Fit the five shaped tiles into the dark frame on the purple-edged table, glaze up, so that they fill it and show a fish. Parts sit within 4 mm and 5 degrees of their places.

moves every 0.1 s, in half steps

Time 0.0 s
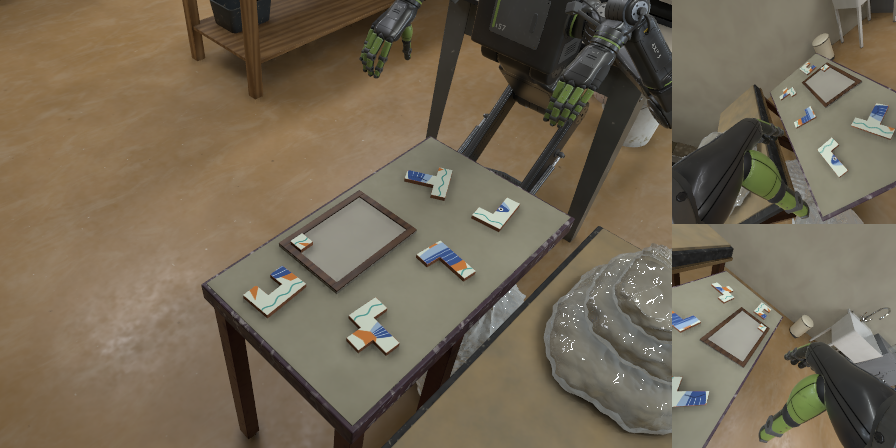C545 R541672555501600501428501431096t515488623i521606624m504606625r487607622l472604602e544643647 L631672514500600500572500569096t515512623i521394624m504394625r487393622l472396602e702677529

R499498504 L499498504
hold
Li501500500r500511501l500502501
Li502500500m501500500r500542494l502524507
Li502500500m502500500r502563467l506554496
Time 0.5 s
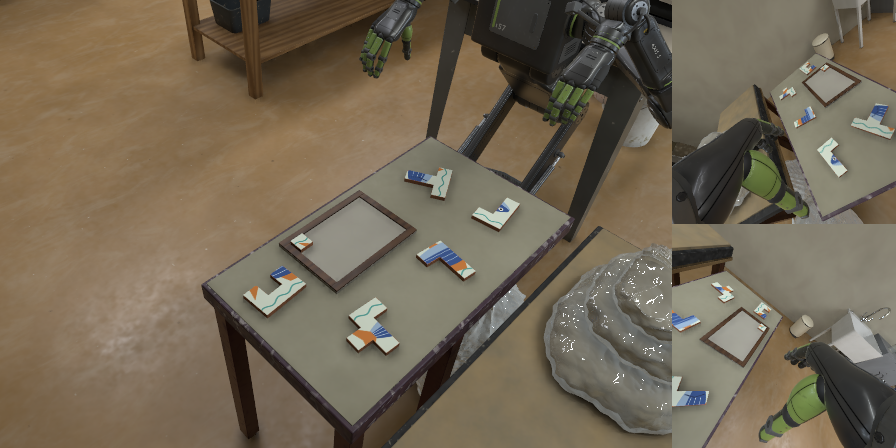C545 R541672555501600501428501431096t515488623i521606624m504606625r487607622l472604602e544643647 L631672514500600501572500569096t515512623i523395624m505394625r487425619l473413608e702677529

Lr503549448l507560467
Ll505536455
Ll501509467
Lr500500496l500499486
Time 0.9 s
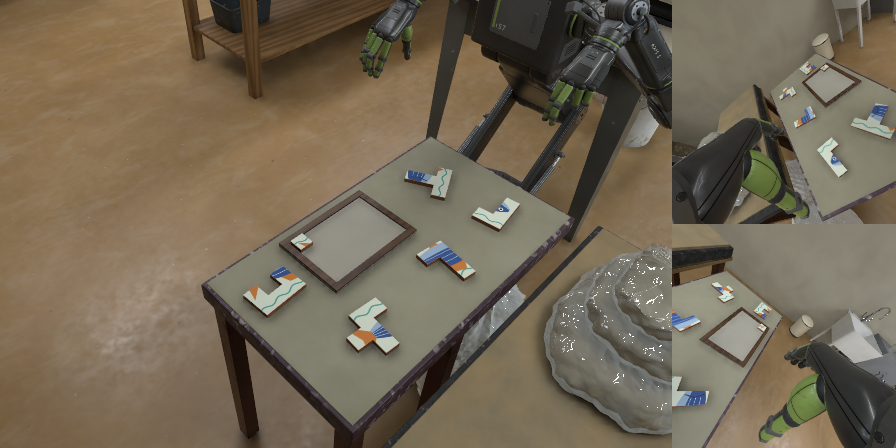C545 R541672555501600501428501431096t515488623i521606624m504606625r487607622l472604602e544643647 L631672514500600501572500569096t515512623i523394624m506394625r490461570l479462564e702677529

Lr500500498l500499496
Lr500499496l500499497 B501497502
B504488507
Lr500500498 B509476514
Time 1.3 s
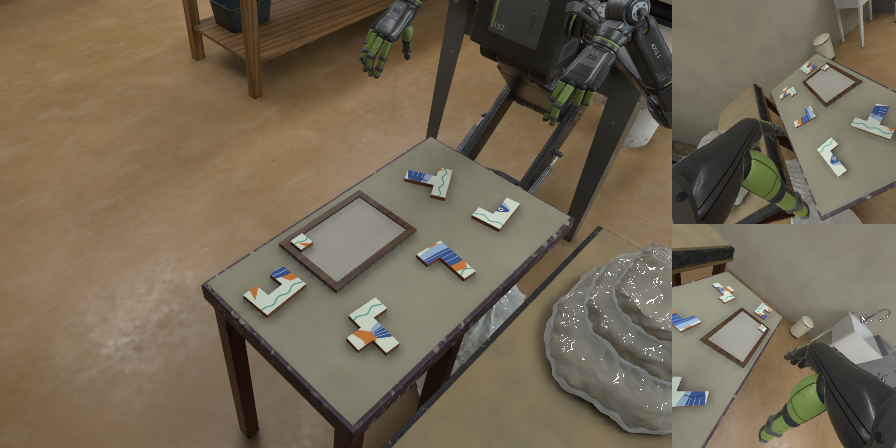C545 R540672555500600501429501430096t515488623i521606624m504606625r487607622l472604602e542643647 L631672515500600501571500570096t515512623i523394624m506394625r490460567l478461560e701677530

R493500507 Lr500500499 B513465521
B517456527
B520448531
B522443534
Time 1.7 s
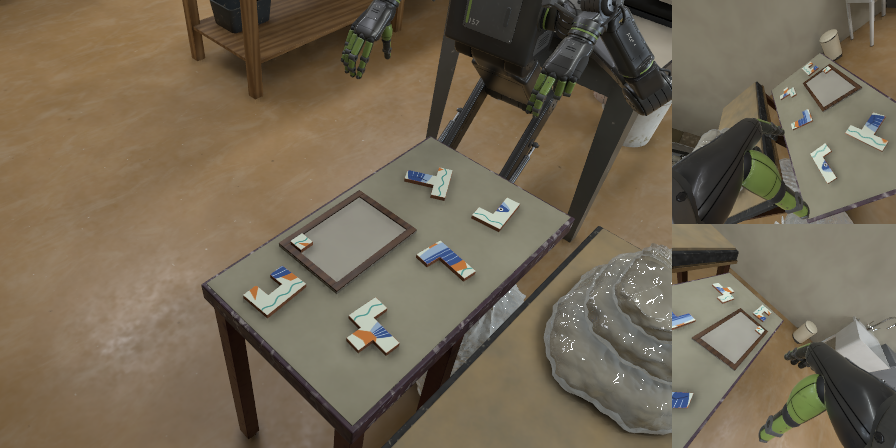C545 R528672555501600501435501424096t515488623i521606624m504606625r487607622l472604602e525643646 L622672523500600501565500576096t515512623i523394624m506394625r490460566l478461560e692677542

B523441536
B523441536
L504498501 B522442535
B520447532
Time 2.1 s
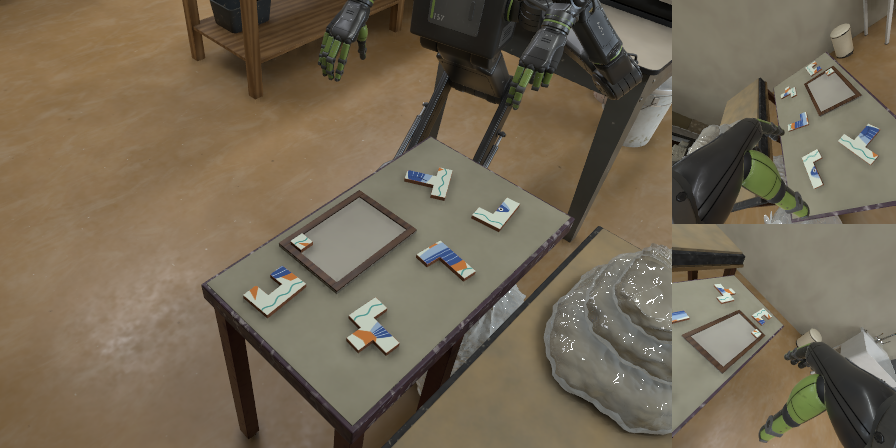C545 R514672553501600501444501417096t515488623i521606624m504606625r487607622l472604602e501643643 L611672531500600501557500582096t515512623i523394624m506394625r490460566l478461560e679677558

B518454528
B515462523
B510472517
B505484510
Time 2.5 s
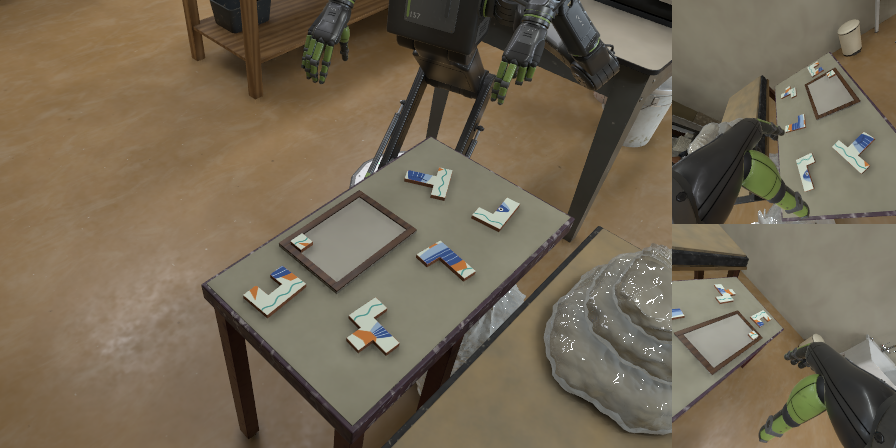C545 R505673551501600501449501414096t515488623i521606624m504606625r487607622l472604602e486643640 L603672535500600501551499586096t515512623i523394624m506394625r490460566l478461560e670677567

B502494504
B503498502
B506495504
B510490507
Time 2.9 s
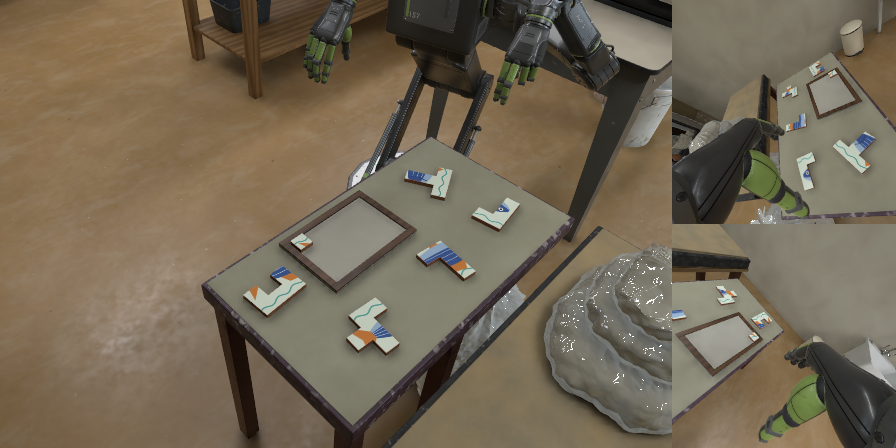C545 R506672549500600501450501413096t515488623i521606624m504606625r487607622l472604602e483643638 L605672535499600501550500586096t515512623i523394624m506394625r490460566l478461560e668677568

B514486510
B518482513
B521479516
B524476518
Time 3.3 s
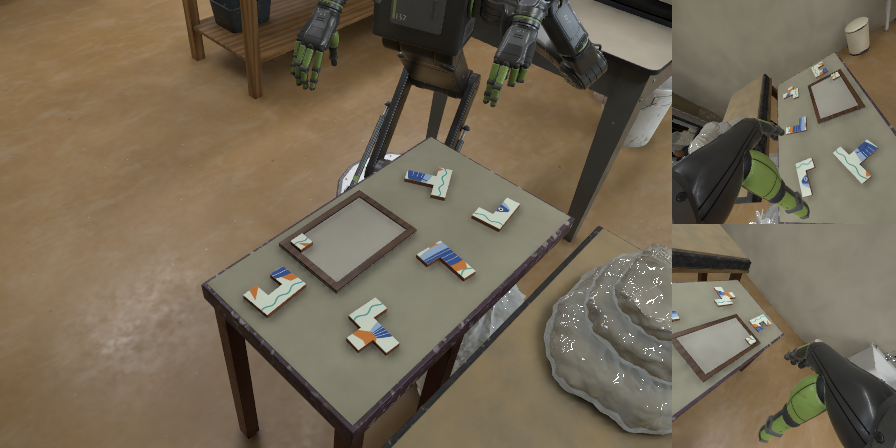C545 R500672544501600501453501412096t515488623i521606624m504606625r487607622l472604602e475643632 L599672533500600501547500588096t515512623i523394624m506394625r490460566l478461560e661677568

B528473521
B531470523
B534467525
B537464527
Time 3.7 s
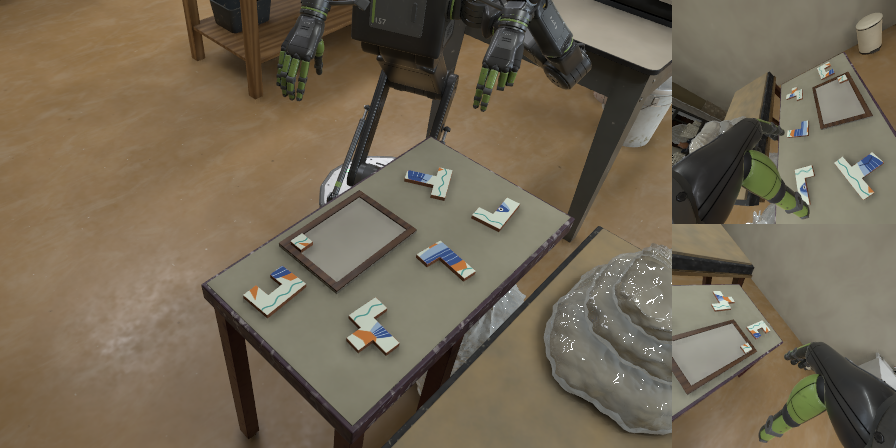C545 R490672531500600501460501408096t515488623i521606624m504606625r487607622l472604602e460643619 L590672528500600501540500592096t515512623i523394624m506394625r490460566l478461560e651677568

B540462529
B542459531
B544457532
B547456534
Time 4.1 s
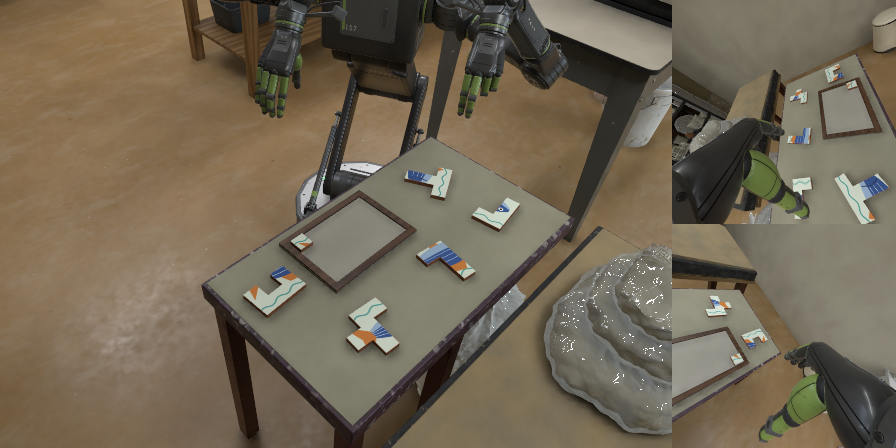C545 R479672515500600501469501405096t515488623i521606624m504606625r487607622l472604602e442643600 L579672521500600500531500595096t515512623i523394624m506394625r490460566l478461560e636677568

B549454536
B550452537
B552451537
B553450538
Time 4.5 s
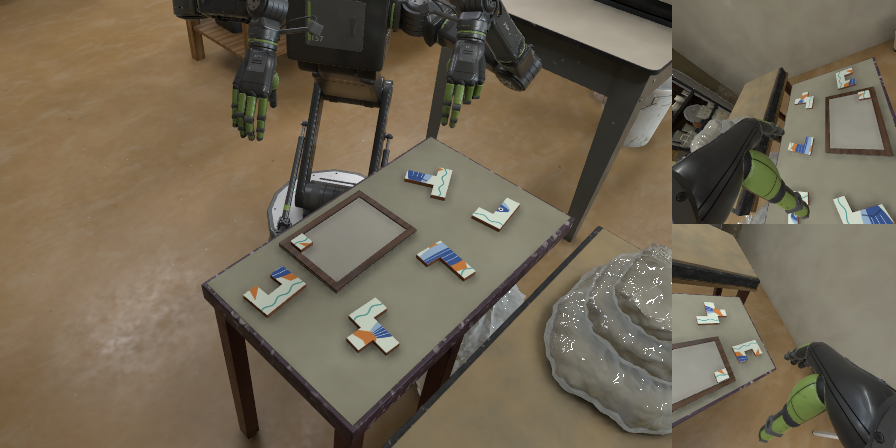C545 R469672495500600501480501402096t515488623i521606624m504606625r487607622l472604602e422643575 L567672512500600500521500598096t515512623i523394624m506394625r490460566l478461560e619677564

B553450539
B554449540
B554449539
B555448539
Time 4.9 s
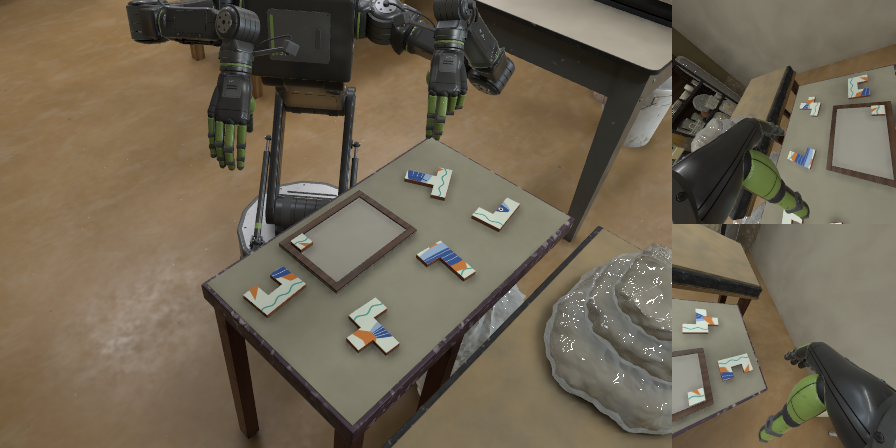C545 R460672472500600501492501400096t515488623i521606624m504606625r487607622l472604602e405643546 L556672501500600500509500600096t515512623i523394624m506394625r490460566l478461560e602677559

B554449539
B554449539
B553450539
B552451538
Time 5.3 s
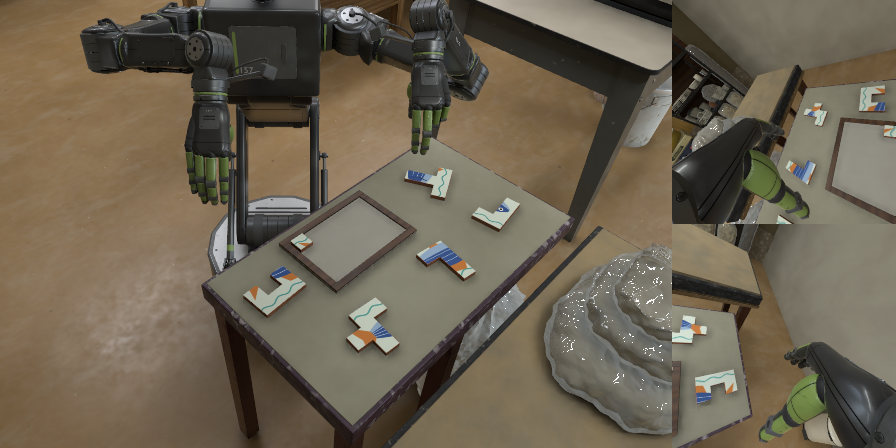C545 R454672448500600501503501400096t515488623i521606624m504606625r487607622l472604602e390643515 L546672488500600500497500600096t515512623i523394624m506394625r490460566l478461560e584677552

B550453536
B549453536
B547455535
B545457533
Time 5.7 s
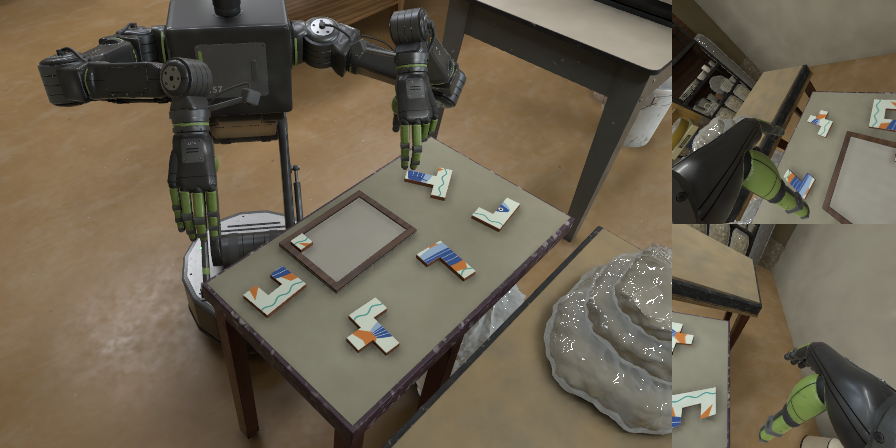C545 R452672427500600501514501401096t515488623i521606624m504606625r487607622l472604602e381643486 L538672476500600500486500599096t515512623i523394624m506394625r490460566l478461560e570677543

B543460531
B540461529
B537464527
B534467525
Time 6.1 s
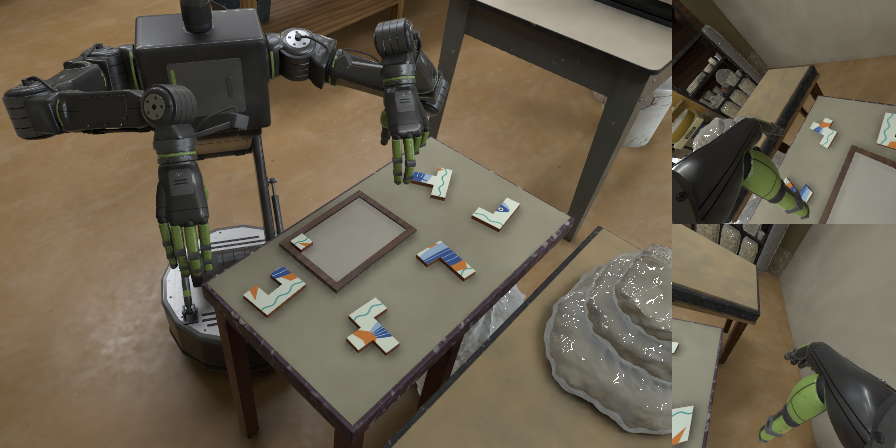C545 R451672409500600501523501403096t515488623i521606624m504606625r487607622l472604602e375643461 L533672465500600500478500598096t515512623i523394624m506394625r490460566l478461560e558677535

B531470523
B528472521
B525475519
B521479516
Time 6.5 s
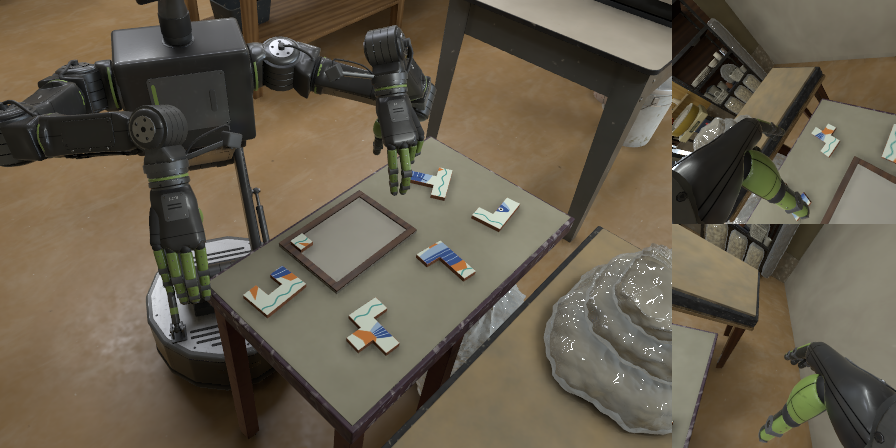C545 R452672396500600501529501404096t515488623i521606624m504606625r487607622l472604602e372643443 L530672458500600500472500596096t515512623i523394624m506394625r490460566l478461560e550677528

B518483513
B514486510
B511490508
B507493505
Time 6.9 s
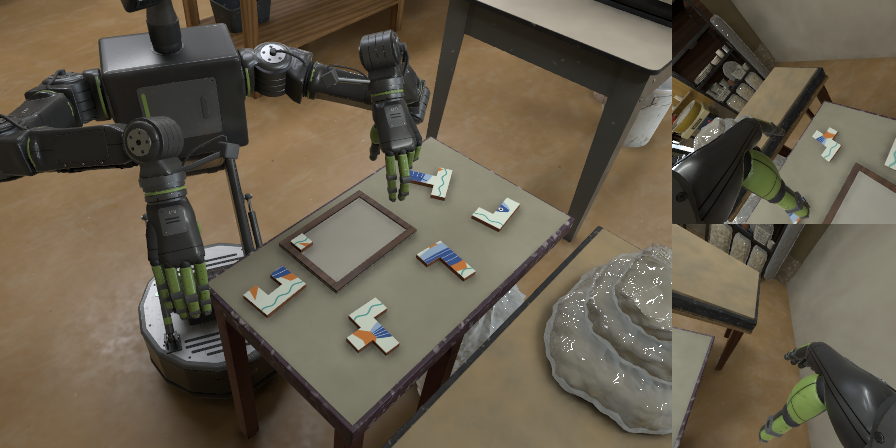C545 R452672390500600501531501405096t515488623i521606624m504606625r487607622l472604602e372643433 L529672454500600500469500595096t515512623i523394624m506394625r490460566l478461560e547677525

hold
hold
hold
hold
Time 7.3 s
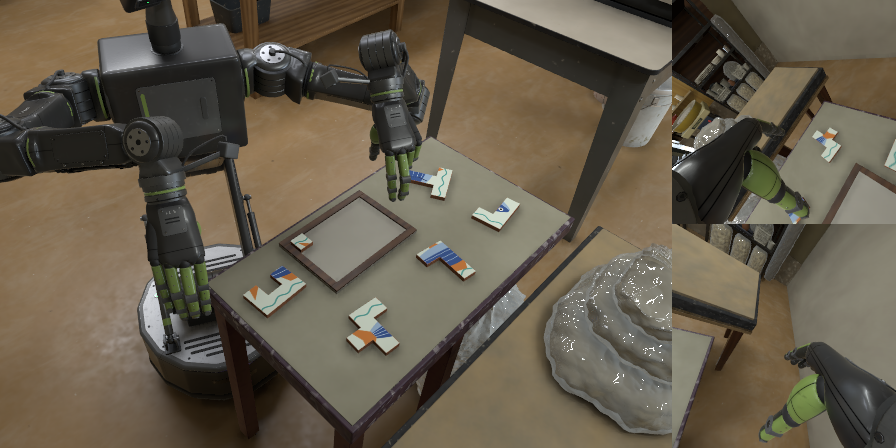C545 R452672390500600501531501405096t515488623i521606624m504606625r487607622l472604602e371643432 L529672454499600500469500595096t515512623i523394624m506394625r490460566l478461560e546677524

hold
hold
hold
hold
hold
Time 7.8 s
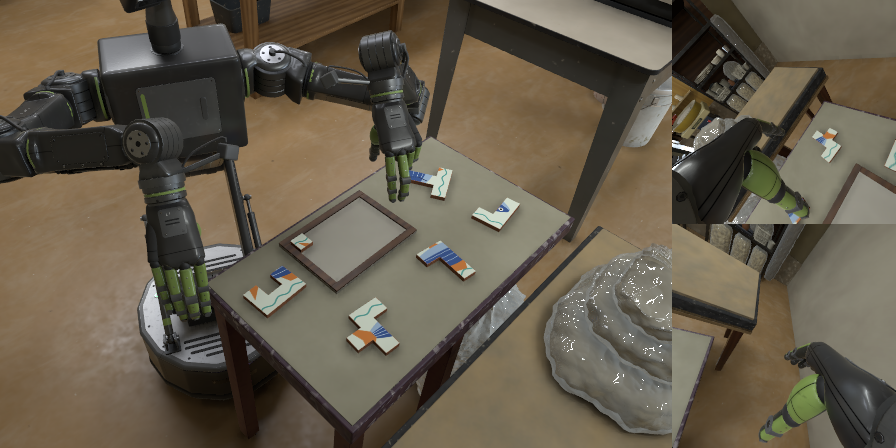C545 R452672390500600501531501405096t515488623i521606624m504606625r487607622l472604602e371643432 L529672454499600500469500595096t515512623i523394624m506394625r490460566l478461560e546677524

R480498513 L488502498500498500500t500491501i500512501m500509500
R460498527 L479510495500494500500t500488501i500515501m500512500e502496502
R443498534 L465522493500492498500t500486501i501513500m500512500e503488508
R436498541 L455532492500488498500t500488500i501509500m500512500e503490507
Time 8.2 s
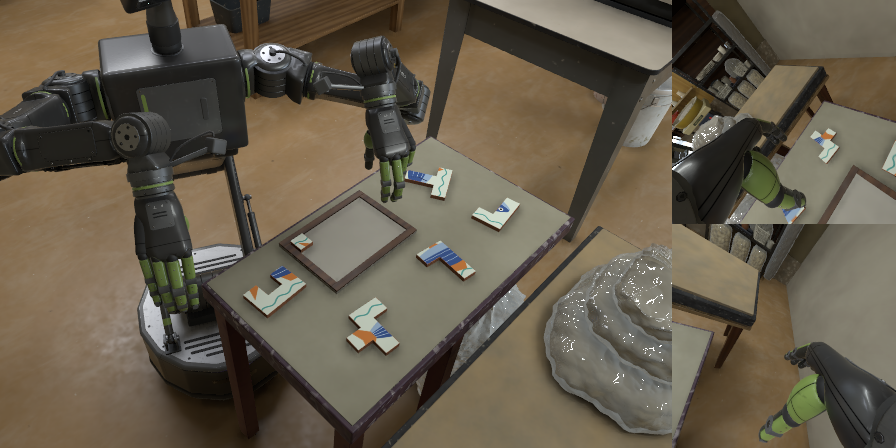C545 R445672394500600501531501405096t515488623i521606624m504606625r487607622l472604602e363643432 L525675453500600501465499594078t515500624i523409625m506405625r490460566l478461560e546676524

R431498547 L445548488498486500500t500495500i500505500m500506500e501490504
R426500548 L441560486498484500500t500495500i500503500m500505500e497504490
R426498548 L441566486500484500500m500501500e492520473
R426500548 L439570485500484500500t500491500i500504500m500504500r500500498l501500498e490518468
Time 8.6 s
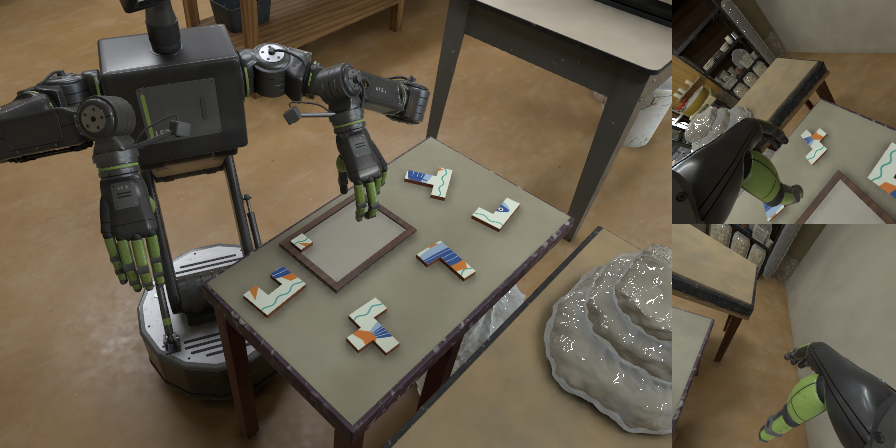C545 R430672404500600500531500405096t515488623i521606624m504606625r487607622l472604602e347644434 L513687450500600500455500589064t515492624i524415625m506413625r490460566l478461560e546677522

R429498546 L440572483500484500500t500498500i500502500m500502500r500499500l501500500e489512466
R433500543 L439576485500484500500t500493500i500504500m500505500r500499499l500500499
R444498538 L441578486500484500500t500503500i500498500m501500500r500500501l500500501e480526455
R455498530 L441582486500484500500i500498500e480522455
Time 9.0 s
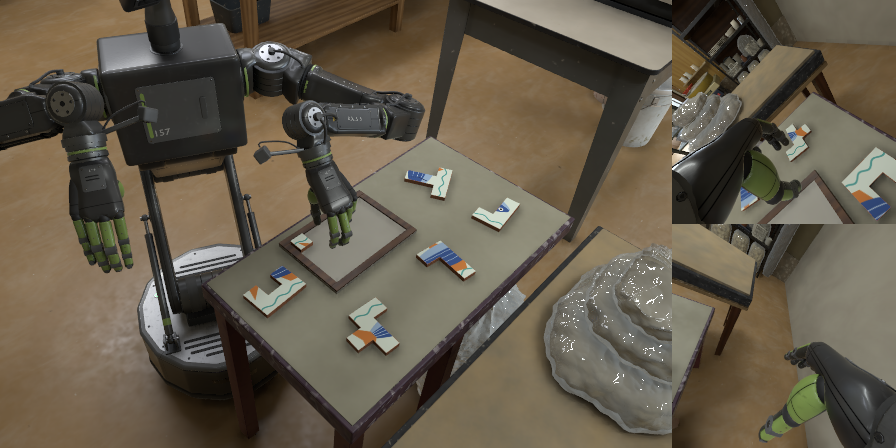C545 R416672413500600500531500405096t515488623i521606624m504606625r487607622l472604602e334645438 L500705446500600501444499583054t515487625i524418625m506417625r490459565l479461559e542681513

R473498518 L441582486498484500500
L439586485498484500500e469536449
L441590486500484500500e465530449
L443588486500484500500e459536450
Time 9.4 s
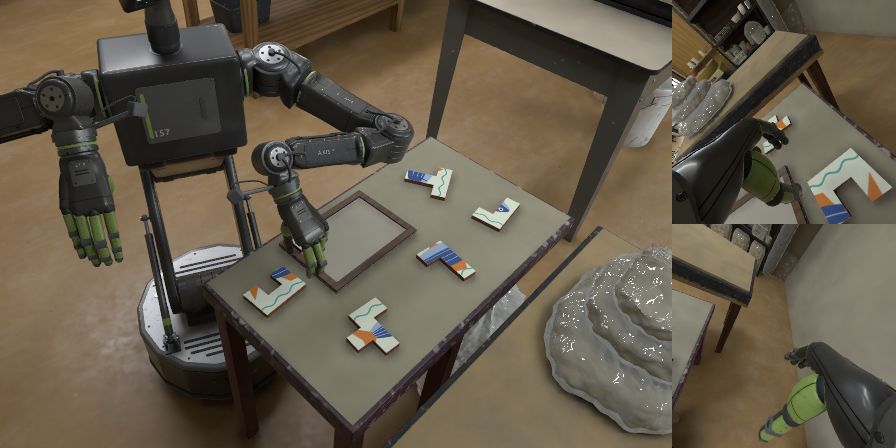C545 R413672415500600501531501405096t515488623i521606624m504606625r487607622l472604602e331646439 L487724443500600500435500576060t515491624i524416625m507415625r490460566l479461560e535688502

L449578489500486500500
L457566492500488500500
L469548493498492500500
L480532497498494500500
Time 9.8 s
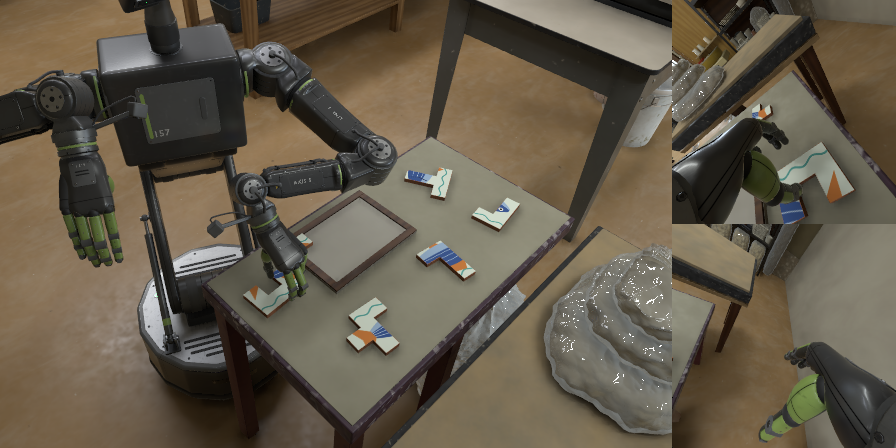C545 R413672415500600501531501405096t515488623i521606624m504606625r487607622l472604602e331646439 L478739440500600500428500569060t515491624i524416625m507415625r490460566l479461560e527696495

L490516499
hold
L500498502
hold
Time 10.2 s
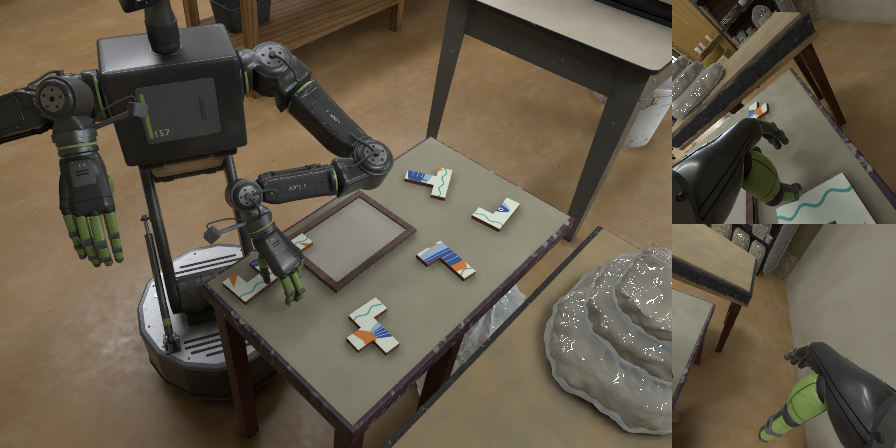C545 R413672415500600501531501405096t515488623i521606624m504606625r487607622l472604602e331646439 L477741440500600500427500568060t515491624i524416625m507415625r490460566l479461560e525698494

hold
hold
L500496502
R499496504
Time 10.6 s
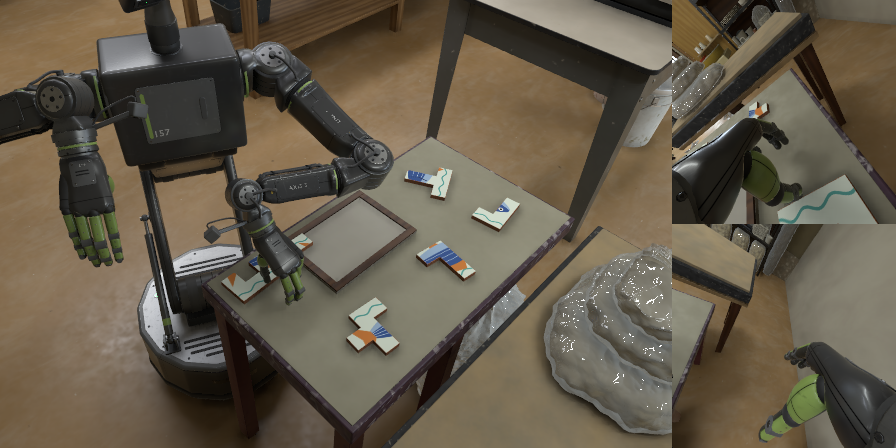C545 R413672415500600501531501405096t515488623i521606624m504606625r487607622l472604602e331646439 L477741440500600500427500568060t515491624i524416625m507415625r490460566l479461560e526698494

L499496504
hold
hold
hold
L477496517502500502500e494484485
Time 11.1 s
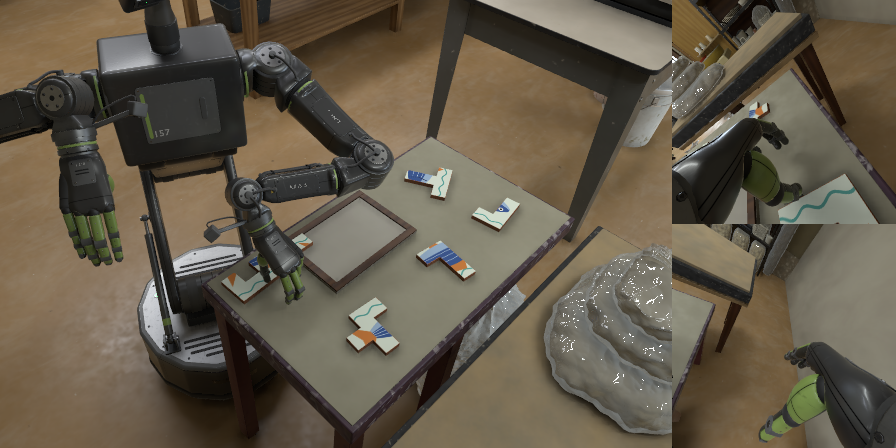C545 R413672415500600501531501405096t515488623i521606624m504606625r487607622l472604602e331646439 L477740440500600500427500568060t515491624i524416625m507415625r490460566l479461560e526698494

L452494536e484474467
L441498542e475474460
L446504539e473478462
L468502524e483488477
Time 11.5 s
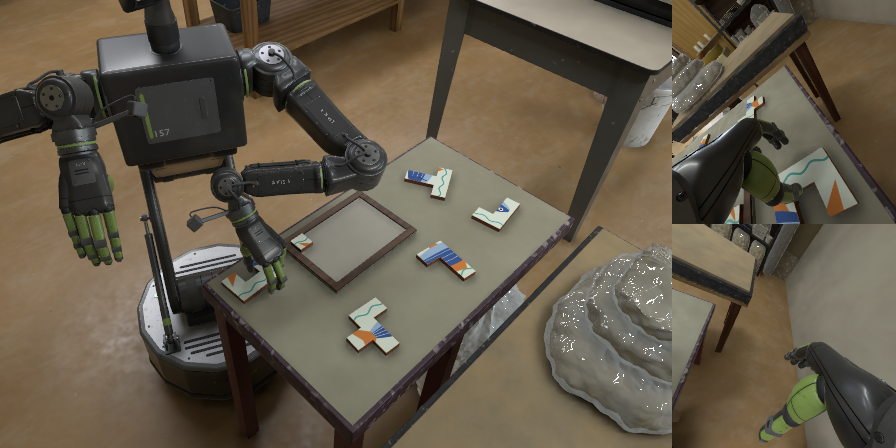C545 R413672415500600501531501405096t515488623i521606624m504606625r487607622l472604602e331645439 L467740447500600500427500568060t515491624i524416625m507415625r490460566l479461560e521693487

L490500511e493494491
hold
hold
L500500502
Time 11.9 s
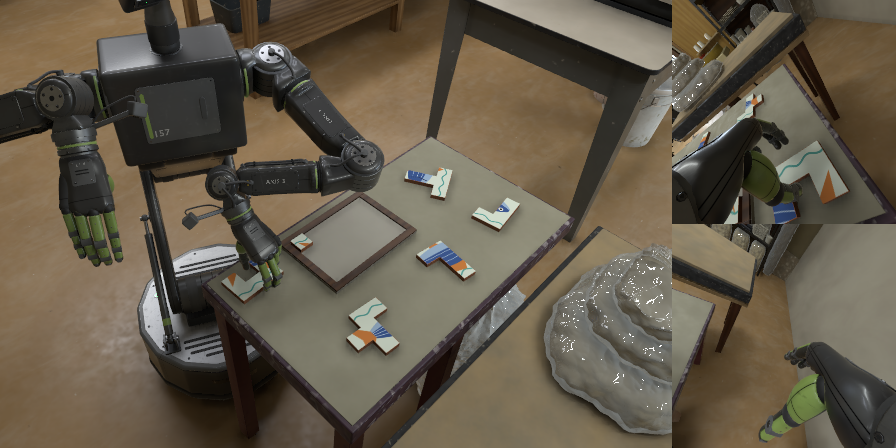C545 R413672415500600501531501405096t515488623i521606624m504606625r487607622l472604602e331646439 L465741449500600501427499568060t515491624i524416625m507415625r490460566l479461560e520692486

L500504502
L500508502500502500500e504490499
L502508502e505484497
L502508500e503486496
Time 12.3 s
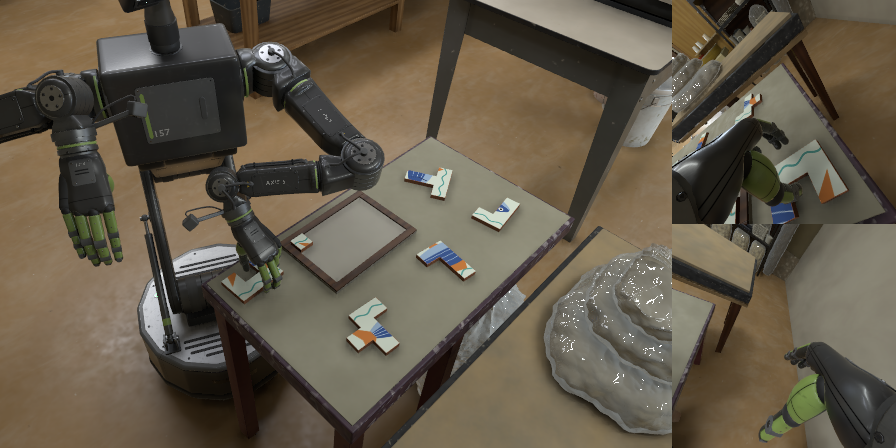C545 R413672415500600501531501405096t515488623i521606624m504606625r487607622l472604602e331646439 L465742449500600501428499569060t515491624i524416625m507415625r490460566l479461560e520690485

L500510502e501490496
L500508502e501490496
L500508502e501490496
L500508502e501490496
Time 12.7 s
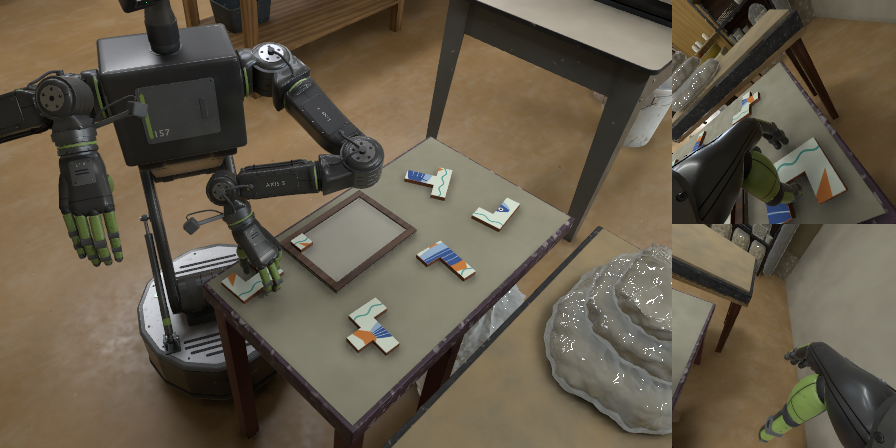C545 R413672415500600501531501405096t515488623i521606624m504606625r487607622l472604602e331646439 L465745449500600501428499569060t515491624i524416625m507415625r490460566l479461560e520688484

L500508502e501490496
L500508502e499486494
L500506502e499486494
L500504502e499490496
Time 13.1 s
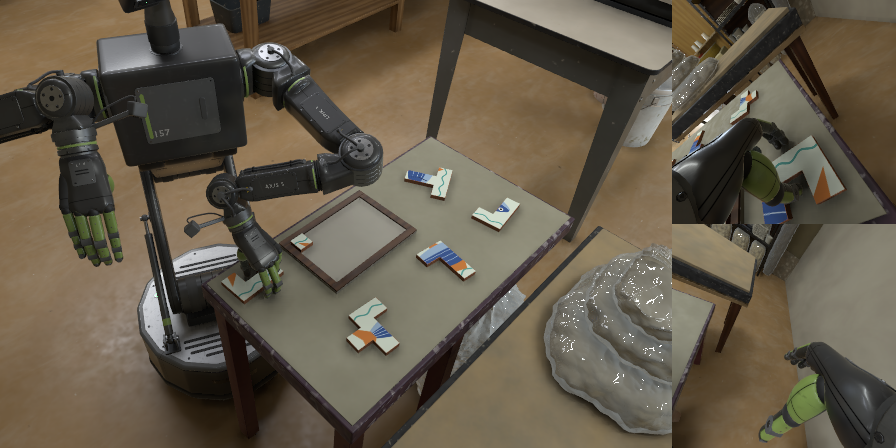C545 R413672415500600501531501405096t515488623i521606624m504606625r487607622l472604602e331646439 L465747449500600501427499569060t515491624i524416625m507415625r490460566l479461560e520686483

L500504502e502494498
L500504502e498498498
L500498502m499500500e500502500
hold
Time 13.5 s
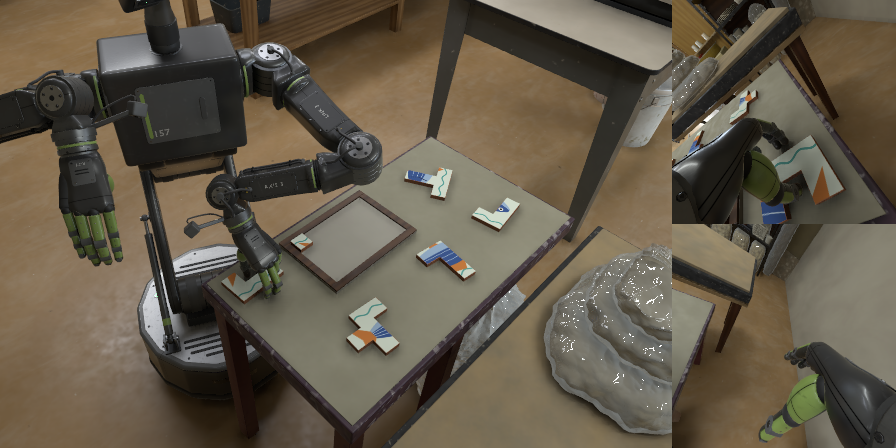C545 R413672416500600501531501405096t515488623i521606624m504606625r487607622l472604602e331646439 L465747449500600501427499569061t515491624i524416625m506415625r490460566l479461560e520685483

hold
L502498502
hold
hold
Lt500495500i500505500m501505500
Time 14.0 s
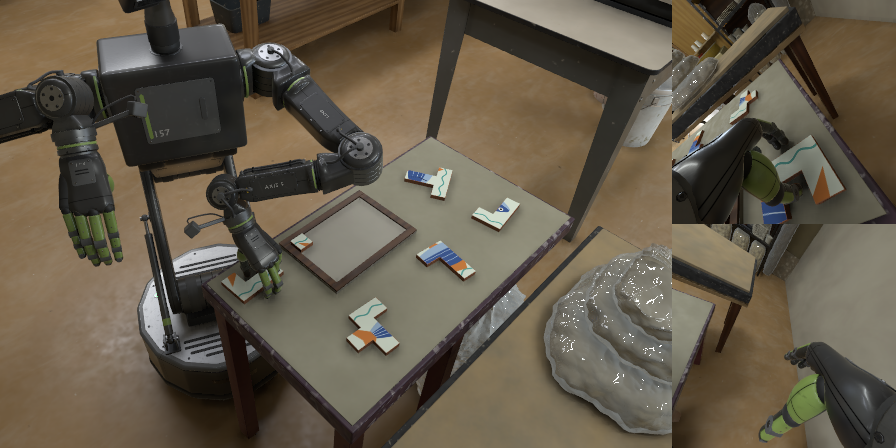C545 R413672415500600501531501405096t515488623i521606624m504606625r487607622l472604602e331646439 L465747449500600501427499569061t515491624i524416625m506415625r490460566l479461560e520685483

hold
Lt500495500i500505500m500505500
Lt500496500i500505500m500505500
Lt500496500i500505500m500505500
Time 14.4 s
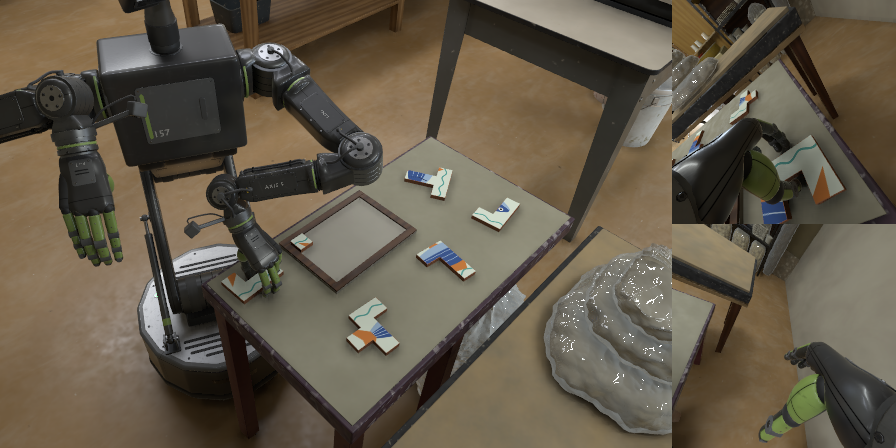C545 R413672415500600501531501405096t515488623i521606624m504606625r487607622l472604602e331646439 L465747449500600501427499569049t515485625i524422625m506422625r490460566l479461560e520685483

Lt500496500i500505500m500505500
Lt500496500i500505500m500505500
Lt500496500i500505500m500505500
Lt500495500i500505500m500505500
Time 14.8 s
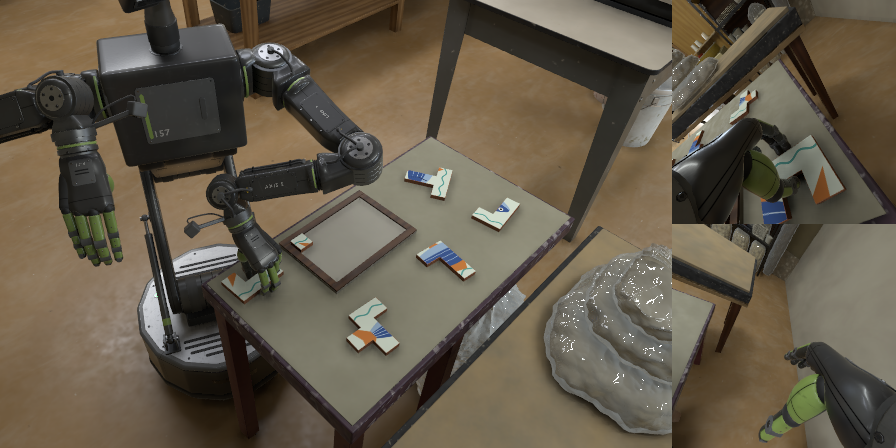C545 R413672415500600501531501405096t515488623i521606624m504606625r487607622l472604602e331646439 L465747449500600501427499569038t515482625i524428625m506428625r490460566l479461560e520685483

Lt500499500i500505500m500505500
Lt500499500i500501500m499500500
Lt501488498i499505499m500504499r500500499l500500499
L500498502t502477495i499509498m500508497r500500497l500500497
Lt502471491i498513496m500512495
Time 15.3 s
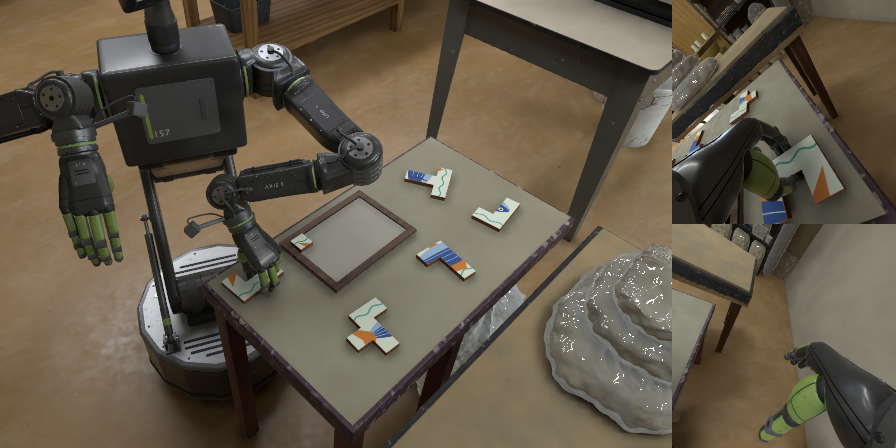C545 R413672415500600501531501405096t515488623i521606624m504606625r487607622l472604602e331646439 L465747449500600501427499569033t515479624i524431626m507431625r490460564l479461558e520685483

L500494502t502473492r500500497l501500497
L500480502t502472492i498515496m499514495r500500497e505478497
L502464502r500500497l501499498e505454493
L513454506r500500497l500500498e512436498
